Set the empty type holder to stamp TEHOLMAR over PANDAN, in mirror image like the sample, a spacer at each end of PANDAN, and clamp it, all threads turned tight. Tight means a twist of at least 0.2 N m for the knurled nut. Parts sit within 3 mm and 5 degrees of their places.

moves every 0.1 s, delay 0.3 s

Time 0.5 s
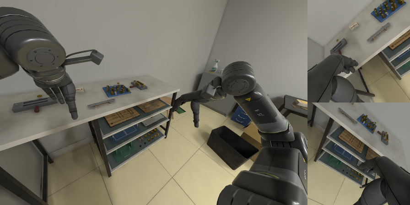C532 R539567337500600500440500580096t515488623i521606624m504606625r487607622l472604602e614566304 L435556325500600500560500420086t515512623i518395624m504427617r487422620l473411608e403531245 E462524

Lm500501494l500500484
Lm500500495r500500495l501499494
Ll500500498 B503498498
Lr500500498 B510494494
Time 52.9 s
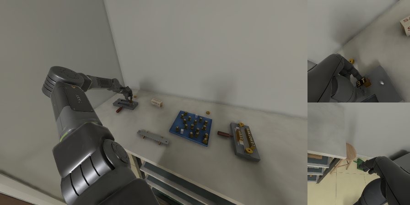C535 R613567189500600500583500556096t515488623i521606624m504606625r487607622l472604602e579570118 L443614428500600504460504408006t515467624i515437626m506455562r490458556l478458551e418535335 E556532

L501490500m500501508l501503504
Lm500500505r500501506l501501505
Li500501499m500500503
Lm500500502r500500504l501500503
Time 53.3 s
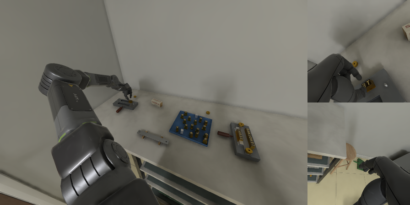C535 R613567189500600500583500556096t515488623i521606624m504606625r487607622l472604602e579570118 L443609428500600504460504408009t515469624i515435626m506457567r490459559l478460554e418532334 E556532

Lm500500502r500500502l500500502
Lm500500502r500500502l500500502
Lm500500502
Lm500500502r500500501e495505498
Lm500500502e491511497
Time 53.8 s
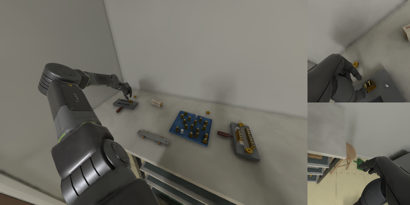C535 R613567189500600500583500556096t515488623i521606624m504606625r487607622l472604602e579570118 L443609428500600504460504408009t515470624i515436625m506457571r490460565l478461559e418532334 E556532

Lm500500502e489514496
Le490515497
Le490516497
Le491516497
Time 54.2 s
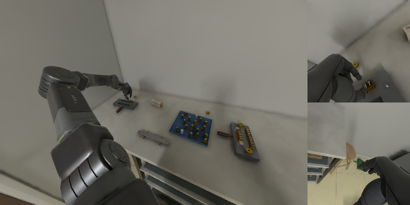C535 R613567189500600500583500556096t515488623i521606624m504606625r487607622l472604602e579570118 L443609428501600504460504408009t515470624i515436625m506457573r490460566l478461559e416536334 E556532

Le492515497
Le493515497
Le493516497
Le494516497
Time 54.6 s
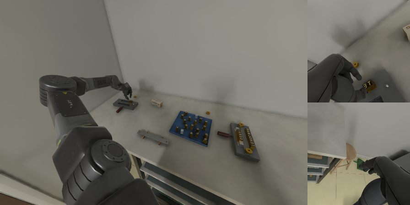C535 R613567189500600500583500556096t515488623i521606624m504606625r487607622l472604602e579570118 L443609428501600504460504408009t515470624i515436625m506457574r490460566l478461559e412542332 E556532

Le495516498
Le496515498
Le496516498
Le497516499
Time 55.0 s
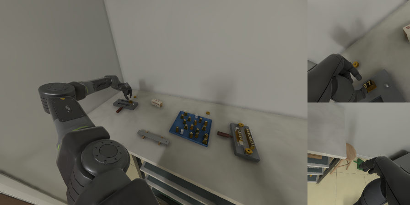C535 R613567189500600500583500556096t515488623i521606624m504606625r487607622l472604602e579570118 L443609428500600504460504408009t515470624i515436625m506457574r490460566l478461559e410548332 E556532

Le497517498
Le498517499
hold
Le500508501
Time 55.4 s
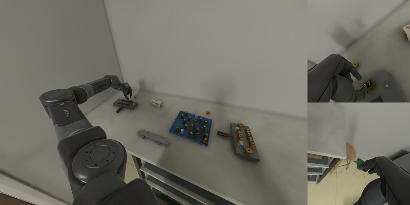C535 R613567189500600500583500556096t515488623i521606624m504606625r487607622l472604602e579570118 L443609428500600505460504408009t515470624i515436625m506457574r490460566l478461559e408554331 E556532

hold
hold
hold
L505498497
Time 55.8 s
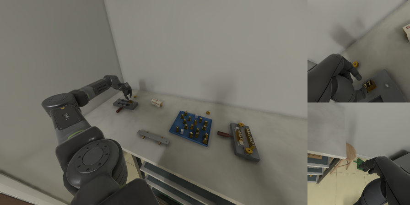C535 R613567189500600500583500556096t515488623i521606624m504606625r487607622l472604602e579570118 L443609428500600504460504408009t515470624i515436625m506457574r490460566l478461559e408558331 E556532

L512498495
L524497489500501500500
L536498484499503500500
L547498478499503500500
L553499475499503500500
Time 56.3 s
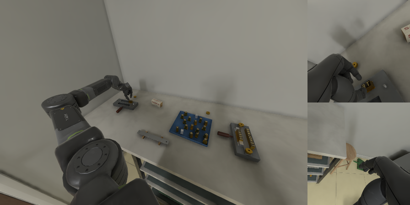C535 R613567189500600500583500556096t515488623i521606624m504606625r487607622l472604602e580570118 L446609427500600504460504408009t515470624i515436625m506457574r490460566l478461559e408558331 E556532

L558499473500504500500
L558499472499504500500
L560499472499504500500
L559499473499504500500
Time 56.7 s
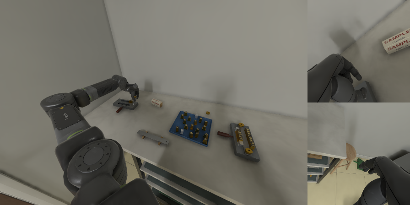C535 R613567189500600500583500556096t515488623i521606624m504606625r487607622l472604602e579570118 L464608418501600504457503410009t515470624i515436625m506457574r490460566l478461559e408556331 E556532

L559500473499504500500
L558500473499504500500
L558500473499503500500
L558499473499503500500
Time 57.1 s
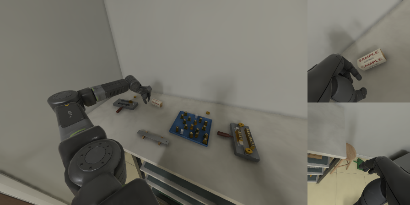C535 R613567189500600500583500556096t515488623i521606624m504606625r487607622l472604602e579570118 L487608407501600503452503413009t515470624i515436625m506457574r490460566l478461559e414557337 E556532

L558499473499504500500
L559499472500504500500
L558500473500504501500
L557500473499504501500e544504521
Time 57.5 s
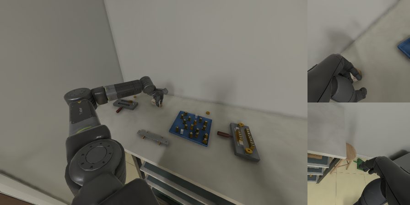C535 R613567189500600500583500556096t515488623i521606624m504606625r487607622l472604602e579570118 L509608396501600502448502415009t515470624i515436625m506457574r490460566l478461559e425559345 E556532

L557500473499504500500
L557498473500503500500
L557500473500503500500
L555501474499504500500
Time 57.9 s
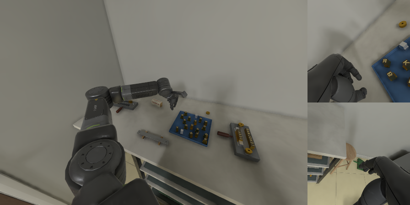C535 R613567189500600500583500556096t515488623i521606624m504606625r487607622l472604602e579570118 L531608385500600501443500418009t515470624i515436625m506457574r490460566l478461559e441561353 E556532

L551504476
L543506479500503500500
L529507486500502500500
L516505492e516500500
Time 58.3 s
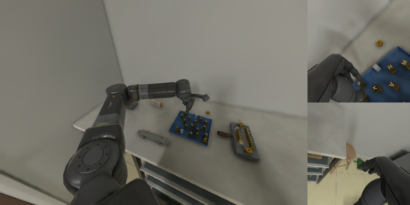C535 R612567189500600500583500556096t515488623i521606624m504606625r487607622l472604602e579570118 L553608374500600500439500421009t515470624i515436625m506457574r490460566l478461559e461563357 E556532

L506502497
hold
hold
L499500500
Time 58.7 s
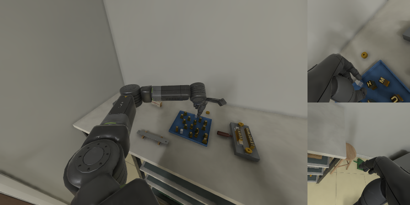C535 R612567189500600500583500556096t515488623i521606624m504606625r487607622l472604602e579570118 L564611369499600500438500422009t515470624i515436625m506457574r490460566l478461559e469564357 E556532

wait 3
L498500500
hold
hold
L499499500
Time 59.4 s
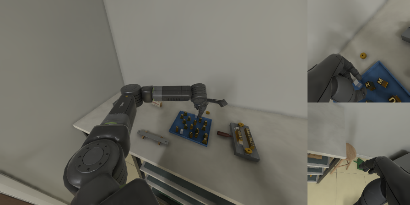C535 R613567189500600500583500556096t515488623i521606624m504606625r487607622l472604602e579570118 L564611369500600500438500422009t515470624i515436625m506457574r490460566l478461559e470564357 E556532

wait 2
L501504499
L503510498
L504514498
L503514499
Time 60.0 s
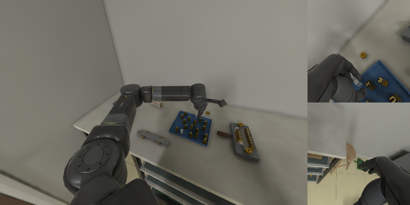C535 R613567189500600500583500556096t515488623i521606624m504606625r487607622l472604602e579570118 L564611369500600500438500422009t515470624i515436625m506457574r490460566l478461559e469564357 E556532

L501511500
L499508500
L499503500500500499500
hold
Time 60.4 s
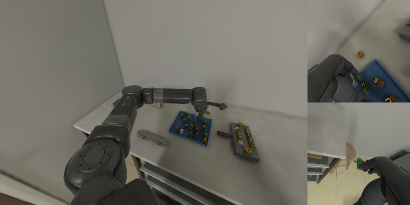C535 R613567189500600500583500556096t515488623i521606624m504606625r487607622l472604602e579570118 L565617368500600500438500422009t515470624i515436625m506457574r490460566l478461559e471566357 E556532

hold
Lt500499501i500501501
Lt500497501i500503501
Lt500496500i500504500
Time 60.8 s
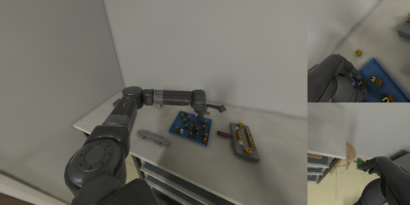C535 R613567189500600500583500556096t515488623i521606624m504606625r487607622l472604602e579570118 L565618368500600500438500422009t515470624i515436625m506457574r490460566l478461559e470567357 E556532

Lt500494500i501507500
Lt500494500i501507500
Lt500499499i500502499
Lt501494497i501507497m500500499r500500499
Lt502488495i502512495m500500497r500500497l501500497
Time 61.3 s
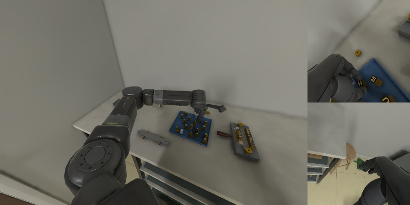C535 R613567189500600500583500556096t515488623i521606624m504606625r487607622l472604602e579570118 L565618368500600500438500422003t515466625i515440626m506457574r490460566l478461559e470567357 E556532

L500499501t502485495i503514495
L500494501i502513495m500500497r500500497
L500488500m500500497r500500497l501499498
L499478500m500500497l501499498
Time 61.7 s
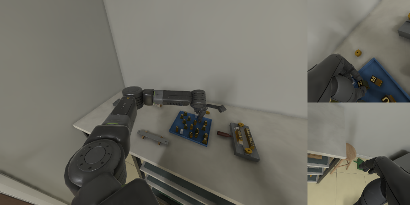C535 R613567189500600500583500556096t515488623i521606624m504606625r487607622l472604602e579570118 L565618368500600500438500422002t515466624i516441625m507457572r490460564l479461558e470567357 E556532

L497472501m500500497r500500497l500500498
L491471504m500500497l500500498
L482476509499499501500m500500497r500499497l500500498
L468486515499498501500e471491499
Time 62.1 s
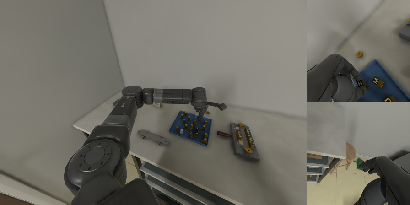C535 R613567189500600500583500556096t515488623i521606624m504606625r487607622l472604602e579570118 L565613368501600500438500422001t515465624i516442625m507457569r490460561l479460555e470565357 E556532

L456493522499497501500m500500497r500499498l500499498
L447498526499497501500
L443500528498497501500
L442499529498497501500m500499499r500499499l500499499
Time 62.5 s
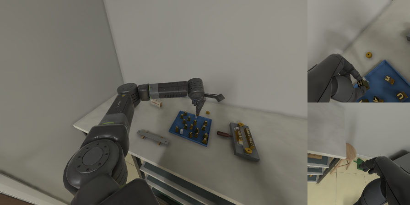C535 R613568189500600500583500556096t515488623i521606624m504606625r487607622l472604602e579570118 L557606373500600499439499421001t515465624i516442625m507456566r490459558l479460553e460562357 E555532

L442500528498497501500
L442500528498496501500
L443499528499496501500r499499499
L442499529499496502500
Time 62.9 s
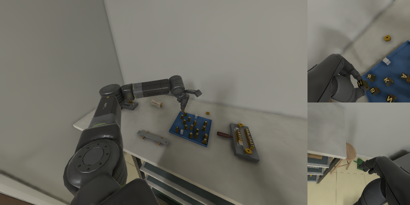C535 R613568189500600500583500556096t515488623i521606624m504606625r487607622l472604602e579570118 L535606384498600497442497418002t515465624i516442625m507456563r490458557l478458551e441561353 E556532

L443499529498497502500
L443499529498497501500
L443499529499497501500e474499484
L443500528499496501500e477500484
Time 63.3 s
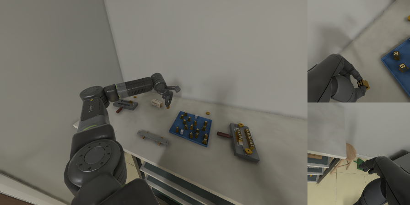C535 R613568189500600500583500556096t515488623i521606624m504606625r487607622l472604602e579570118 L512606395497600495447494416002t515465624i516442625m507455563r490457556l478458551e426559346 E556532

L443500528498496501500e482501486
L444499528498496501500e486499489
L443500529499497501500e490501492
L443499529499497501500
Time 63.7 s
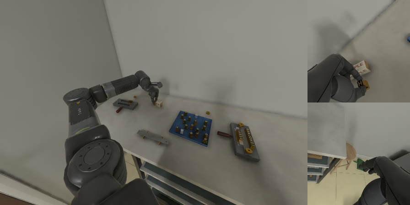C535 R613567189500600500583500556096t515488623i521606624m504606625r487607622l472604602e579570118 L486605408496600492451491413002t515465624i516442625m507455563r490457556l478458551e417558339 E556532

L443500529499496502500
L444499528499496502500
L446500528499497501500
L450502525499497501500
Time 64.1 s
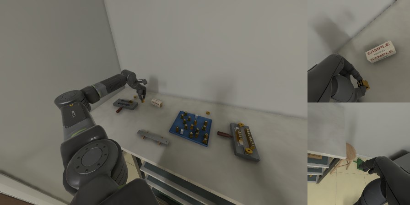C535 R613567189500600500583500556096t515488623i521606624m504606625r487607622l472604602e579570118 L466606418496599490455489412002t515465624i516442625m507455563r490457556l478458551e414558337 E556532

L458504521499497501500
L471504515
L483503509500499501500
L494502503
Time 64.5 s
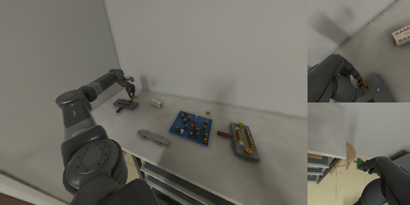C535 R613567189500600500583500556096t515488623i521606624m504606625r487607622l472604602e579570118 L446606428495599488459487410002t515465624i516442625m507455563r490457556l478458551e417558339 E556532

L499500500
hold
hold
hold
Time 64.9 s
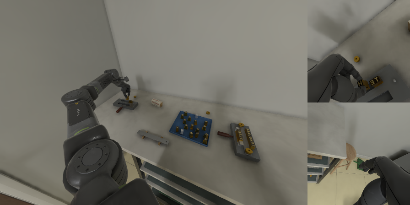C535 R613567189500600500583500556096t515488623i521606624m504606625r487607622l472604602e579570117 L439608431495599487460486409002t515465624i516442625m507455563r490457556l478458551e418558340 E556532

hold
hold
L503498500
L504498500
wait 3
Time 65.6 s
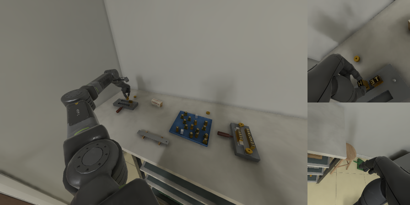C535 R613567189500600500583500556096t515488623i521606624m504606625r487607622l472604602e579570118 L439608432495599488460486409002t515465624i516442625m507455563r490457556l478458551e418558340 E556532

L501499499
L500501498500498499500
L500504498500497499500
L500505498501497499500
L502505499
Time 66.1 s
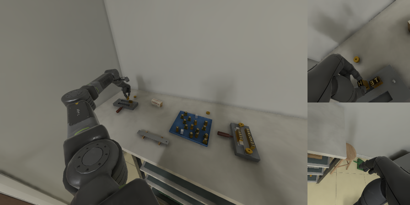C535 R613567189500600500583500556096t515488623i521606624m504606625r487607622l472604602e579570118 L439608431495599487461487409002t515465624i516442625m507455563r490457556l478458551e418558340 E556532

L502505499
L502505499
L502505499
L501505500
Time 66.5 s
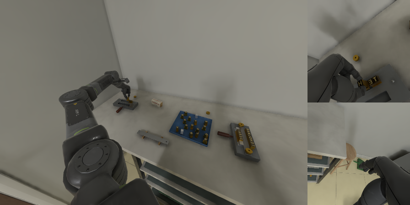C535 R613567189500600500583500556096t515488623i521606624m504606625r487607622l472604602e579570118 L439610431496599488463488408002t515465624i516442625m507455563r490457556l478458551e417558339 E556532

L501505500
L501504500
L502501501
L503500502
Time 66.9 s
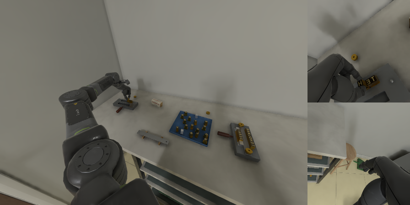C535 R613567189500600500583500556096t515488623i521606624m504606625r487607622l472604602e579570118 L439613431497599488463488408002t515465624i516442625m507455563r490457556l478458551e417558339 E556532

L502501501503500499500
L501502498506500498500
L500503495508500497500
L501503495508500497500
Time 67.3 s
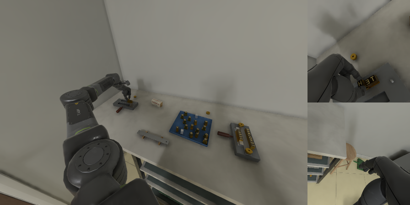C535 R613567189500600500583500556096t515488623i521606624m504606625r487607622l472604602e579570118 L440614431497599488463488408002t515465624i516442625m507455563r490457556l478458551e417558339 E556532

L501503496506500497500
L502502497504500498500
L502501498
hold
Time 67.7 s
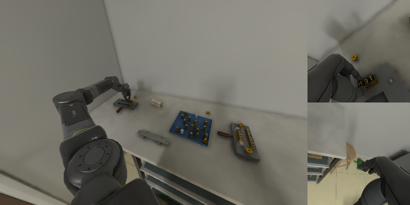C535 R613567189500600500583500556096t515488623i521606624m504606625r487607622l472604602e580570118 L440616431500600498463499407002t515465624i516441625m507455563r490457556l478458551e411558334 E556532

hold
Lt502492498i502509497
L502500499t500498499i500502499
Lt500501500i500499500
L502498500t500502500i500499500
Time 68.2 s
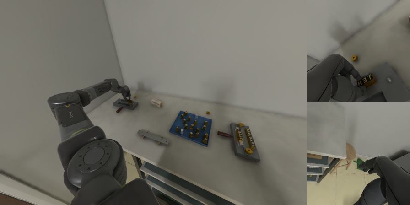C535 R613567189500600500583500556096t515488623i521606624m504606625r487607622l472604602e580570118 L440616430502600501463502407002t515465624i516440625m507455563r490457556l478458551e410558333 E556532

L502494500t500502500i500499500
L501489500t501503500i500498500
L502483499500501500500t500502500
L506480496500504500500m500500502r500501502l500501501
L516483491500512500500t500501500r500501504l500502504
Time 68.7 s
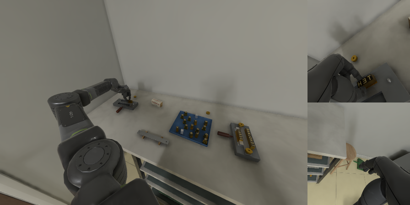C535 R613567189500600500583500556096t515488623i521606624m504606625r487607622l472604602e579570118 L440615430502600501463501407006t514468624i516438625m507455563r490457556l478458551e410558333 E556532

L526489483500521500500i499499500m500501507r500502507l501503504
L538495475500531500500t501501501m500501504l501501505
L547498469500538500500r500500504e501509502
L553499466500543500500t500501500m499501504r500499503l500500503
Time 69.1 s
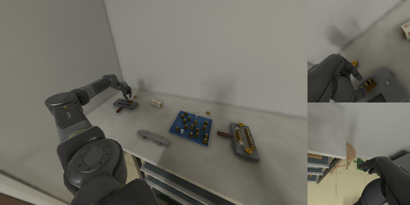C535 R613567189500600500583500556096t515488623i521606624m504606625r487607622l472604602e580570118 L445609427502600501450501414008t514469624i515436626m507456566r490459560l478460554e409558332 E556532

L555499465499545500500r500500502
L556500464499545500500r500500502l500500502
L556499463499545500500m500499502
L556499463500545500500r500500501l501500501
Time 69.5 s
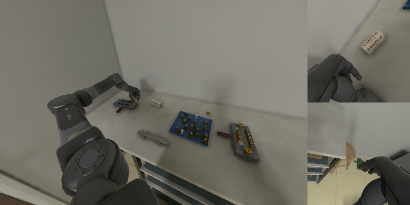C535 R613567189500600500583500556096t515488623i521606624m504606625r487607622l472604602e580570118 L464609414501600500412501453009t515470624i515436626m506458571r490459564l478461558e411560334 E556532

L555499463500546500500m500499502
L555499464499545500500
L555499464499545500500
L555499464500545500500
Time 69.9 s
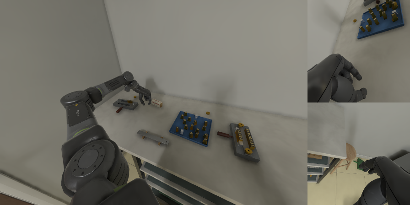C535 R613567189500600500583500556096t515488623i521606624m504606625r487607622l472604602e579570118 L485609399501600500401501512009t515470624i515436626m506457573r490459566l479461559e420560342 E556532

L554499464500545500500
L555499463500545500500
L555500464499545500500e559498518
L555499464500545500500e564497515
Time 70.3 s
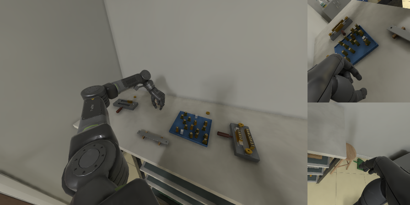C535 R613567189500600500583500556096t515488623i521606624m504606625r487607622l472604602e579570118 L506608385500600499426501568010t515470624i515436626m506457574r490459566l479461559e437559351 E556532

L554499464500544500500e567496510
L553499464500544499500e567498504
L552500464500544499500e570498499
L546504468500539500500e565500494
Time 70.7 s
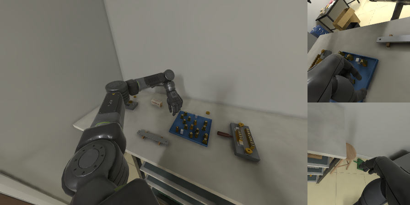C535 R613567189500600500583500556096t515488623i521606624m504606625r487607622l472604602e579570117 L527608370500600499479501598010t515470624i515436626m506457574r490459566l479461559e461558357 E556532

L540506473500533500500
L527506481500523500500
L516504488500514499500
L505502496500506499500
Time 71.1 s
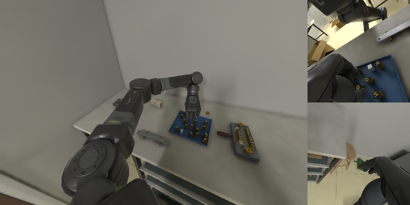C535 R612567189500600500583500556096t515488623i521606624m504606625r487607622l472604602e579570118 L545609357499600499533501594010t515470624i515436626m506457574r490459566l479461559e486558355 E556532

L501501499
hold
hold
hold
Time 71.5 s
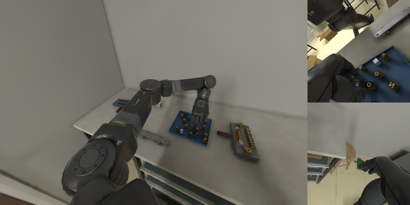C535 R612567189500600500583500556096t515488623i521606624m504606625r487607622l472604602e579570118 L550611354500600499545501589010t515470624i515436626m506457574r490459566l479461559e492558353 E556532

hold
hold
L497499500
L496499500
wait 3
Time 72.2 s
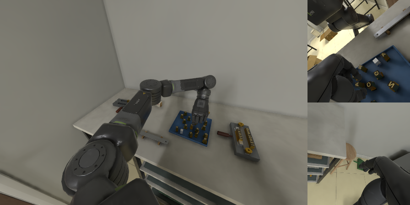C535 R612567189500600500583500556096t515488623i521606624m504606625r487607622l472604602e579570118 L549611354500600499545501589010t515470624i515436626m506457574r490459566l479461559e492558354 E556532

L498505502501503500500
L497511503501507500500
L496516503501508500500
L497515502500506500500
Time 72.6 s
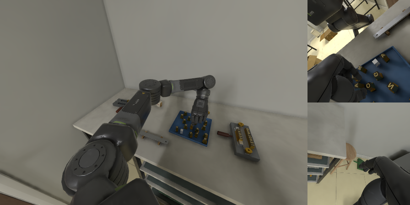C535 R612567189500600500583500556096t515488623i521606624m504606625r487607622l472604602e579570118 L549611355500600500546500589010t515470624i515436626m506457574r490459566l479461559e492559354 E556532

L498512501
L499508500
hold
hold
